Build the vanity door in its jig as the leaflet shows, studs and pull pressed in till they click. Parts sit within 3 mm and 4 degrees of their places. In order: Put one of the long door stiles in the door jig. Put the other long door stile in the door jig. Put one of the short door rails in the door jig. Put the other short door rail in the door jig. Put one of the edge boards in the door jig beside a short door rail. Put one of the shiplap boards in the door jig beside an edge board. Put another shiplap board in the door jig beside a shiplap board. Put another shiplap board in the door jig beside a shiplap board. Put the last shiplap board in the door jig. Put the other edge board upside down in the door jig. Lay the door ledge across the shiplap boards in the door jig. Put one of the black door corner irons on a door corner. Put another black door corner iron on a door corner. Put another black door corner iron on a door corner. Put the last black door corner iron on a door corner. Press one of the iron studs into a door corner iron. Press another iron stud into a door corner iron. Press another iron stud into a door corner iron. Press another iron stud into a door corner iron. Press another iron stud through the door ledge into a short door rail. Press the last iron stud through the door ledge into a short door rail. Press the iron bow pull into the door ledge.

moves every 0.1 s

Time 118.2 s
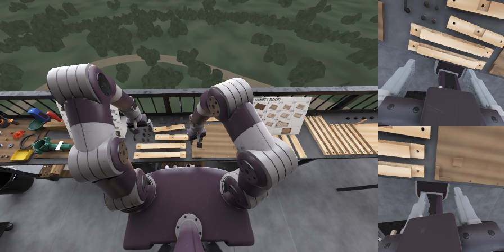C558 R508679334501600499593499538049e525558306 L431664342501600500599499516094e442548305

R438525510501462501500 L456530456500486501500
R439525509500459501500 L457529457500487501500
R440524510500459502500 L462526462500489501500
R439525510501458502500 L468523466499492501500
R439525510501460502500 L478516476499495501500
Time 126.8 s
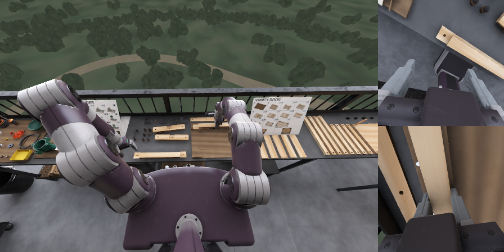C558 R556718387505600499503499400036e551610340 L408680319500600500593500537094e421557302

R499502499500500503500
R500503499500500503500
R500503500500500503500
R501502501
R501500502
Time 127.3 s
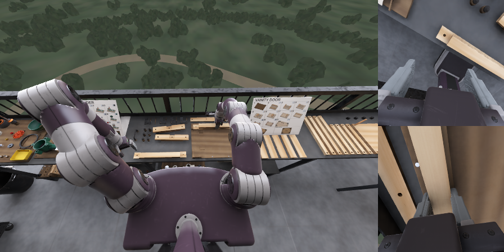C558 R557720388500600498502498400036e553613341 L408680319500600501593500537094e421557302

R501500502
R500500502
R500501500
R500502500
R500502499501500500500
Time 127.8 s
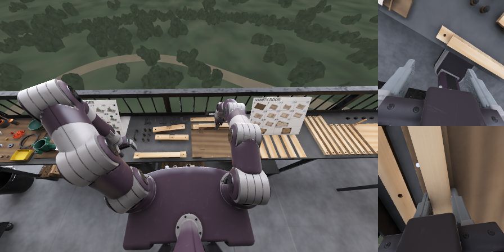C558 R556722389500600499503499400036e553614341 L408680319500600501593500537094e421557302

R501501499
hold
hold
R500500499500500500513
hold
hold
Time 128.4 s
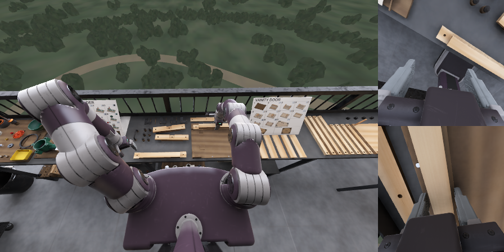C558 R557722389500600499503499400049e553615341 L408680319500600500593500537094e421557302

hold
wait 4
R500500498
hold
hold
hold
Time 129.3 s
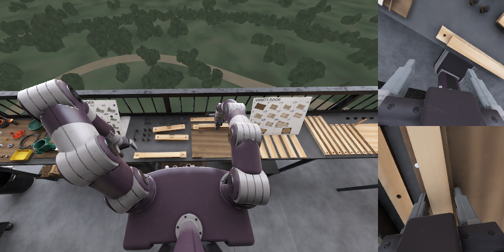C558 R556722388500600499503499400049e553615341 L408680319500600500593500537094e421557302

R500491499
R500482499
R498470498
R491463494500497500500
R473469484500485500500
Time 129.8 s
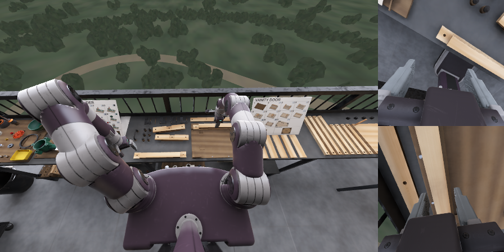C558 R553709387500600500508500400049e552603340 L408680319500600500593500537094e421557302

R456483473499472500500
R449492470499465500500
R449496470499462500500
R453498472499461501500
R456499474499460501500
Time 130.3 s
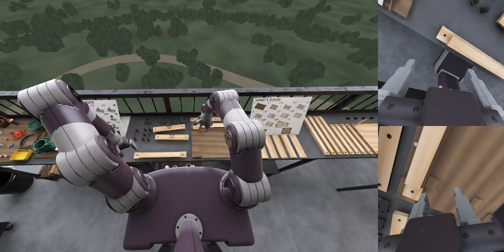C558 R527706372501600500568499427049e536591334 L408681319500600500593500537094e421557302

R459499475500461501500
R460498475500461501500
R462498476499461500500
R463499478499460500500
R463499478500460501500
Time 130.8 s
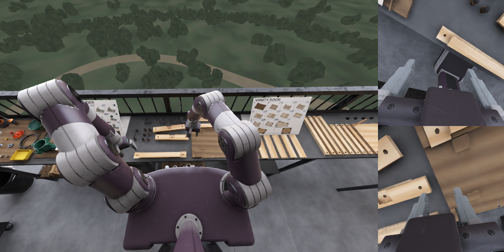C558 R506705360501600500600499492049e521588328 L408680319500600500593500537094e421557302

R463499478500461501500
R462498477500461500500
R462498477500460500500
R462498476499461501500
R461499476499461501500
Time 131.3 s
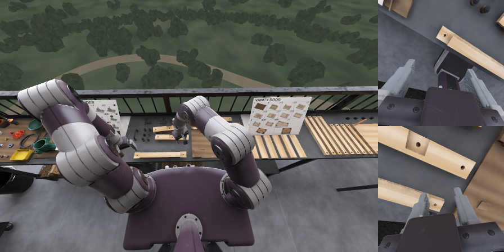C558 R486705347501600500579500561049e508587320 L408680319500600500593500537094e421557303

R460499476500461501500
R458498474500461501500
R454498472500461501500
R452498471500463500500
R454498473500468500500
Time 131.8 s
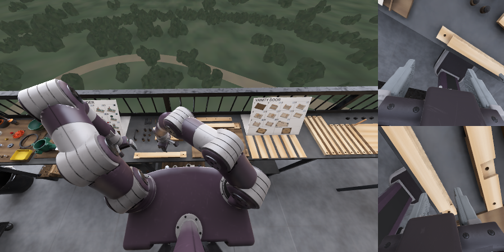C558 R461704333501600500519500598049e494589310 L408680319500600500593500537094e421557303

R460498476500475501500
R472498482500484501500
R483498489500491501500
R492499495
hold
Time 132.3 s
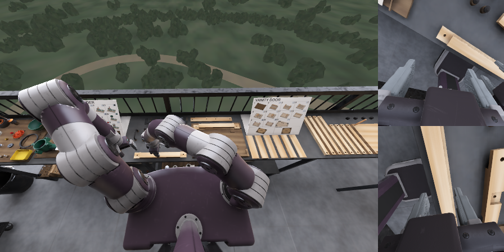C558 R450704327500600500497500600049e487592303 L408680320500600501593500537094e422557303

hold
hold
hold
R501505499
R501512499
R501521499
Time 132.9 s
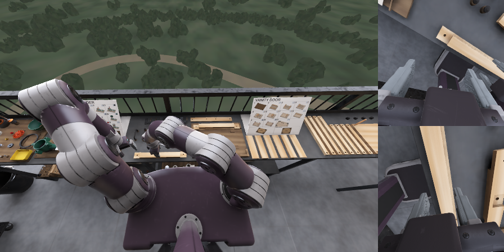C558 R450708327500600500498500600049e487594304 L408680320500600501593500537094e421557303

R501527500500499501500
R502526500
R502521500
R501517499
R500515499
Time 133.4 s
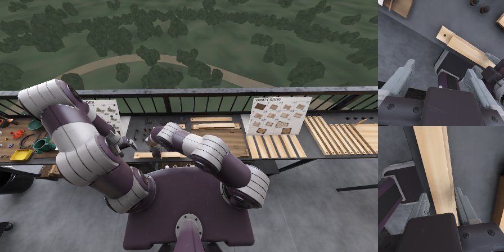C558 R450720327500600500497500600049e485606305 L408680319500600501593500537094e422557303

R500512499
R501510499
R501505499
hold
hold
R501499499500500500460
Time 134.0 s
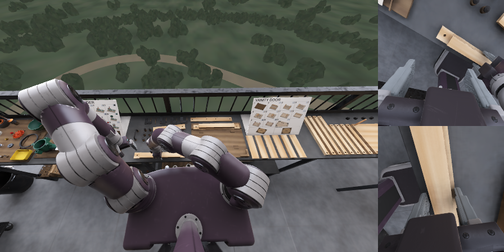C558 R450724327499600500497500600049e485610305 L408680319500600501593500537094e422557303

R501499499500500500460
R501500499500500500460
R501500499500500500490
R501500499500500500490
R501500499500500500490
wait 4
R501492499
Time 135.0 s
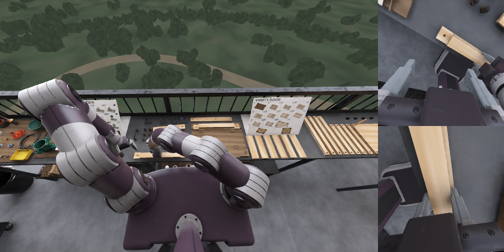C558 R450724327500600499497501600036e485610305 L408680319500600501593500537094e421557303

R502482499
R505469500
R512461500
R533469502
R554483503
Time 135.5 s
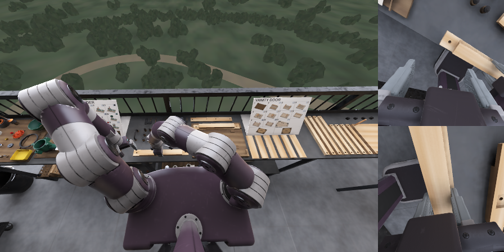C558 R457710328499600500497500600036e490594306 L408681320500600501593500537094e422557303

R565494504
R568498504
R568500503
R567500503
R568500503
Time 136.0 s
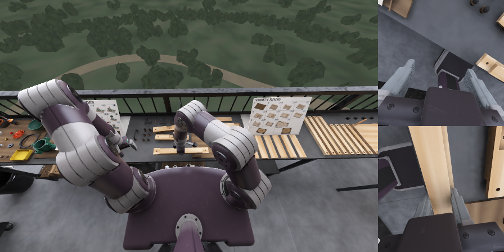C558 R492709330498600499497501600036e506585314 L408680319500600500593500537094e421557303

R568500503
R569500503
R569500504501500499500
R569501503
R569501502501501498500
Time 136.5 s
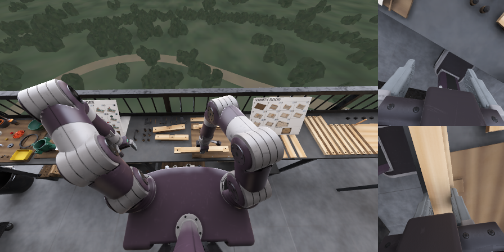C558 R527709332498600499496501600036e533583318 L408680319500600500593500537094e421557303

R569501501
R566502501e549502506 Le500500501
R555505501
R541509500
R524513500
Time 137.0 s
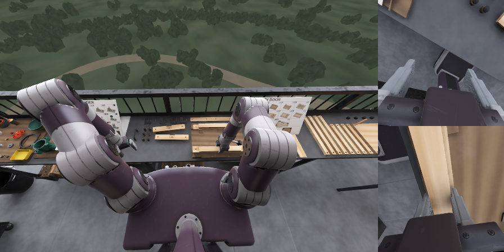C558 R557711334499600500497500600036e555586320 L408680319500600501593500537094e420557303

R510514499
R503508499
hold
R500499500
hold
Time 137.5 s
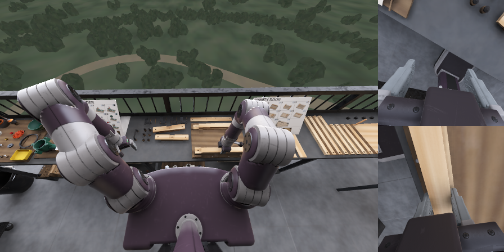C558 R559715334499600500497500600036e558589321 L408680319500600501593500537094e421557303

R500499499
R498500498499500502500e501501500
R496502498499500504500e502504497 Le501500501
R496504499e501505497
R498504499e500505498 Le500500501
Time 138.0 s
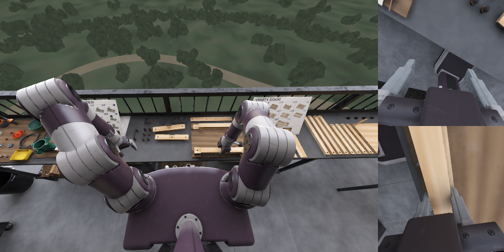C558 R558716334496600499497501600036e558590320 L408680319500600501593500537094e421556303

R502502499500500501500e502503499
R505500500
R504501499501500499500
R501503499501500497500
R501504499500500497500
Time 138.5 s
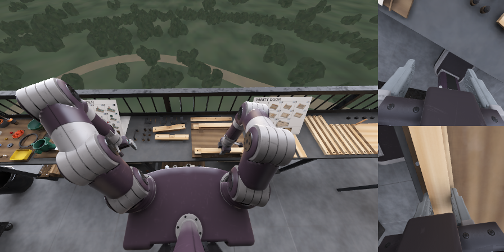C558 R559718334497600499497501600036e559592321 L408680319500600501593500537094e421556303

R501504499500500497500
R500503498
R500501496
R500501495
R500501496
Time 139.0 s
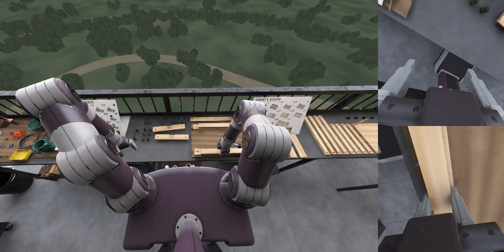C558 R559719333499600500497500600036e557593323 L408680319500600501593500537094e421556303

R500503497
R500505498
hold
R500506499
hold
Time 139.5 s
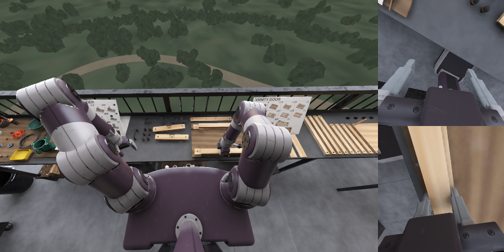C558 R559719334499600500497500600036e558593323 L408680320500600501593500537094e421556304

hold
R500499499
R500492499
R500485500
R500483500
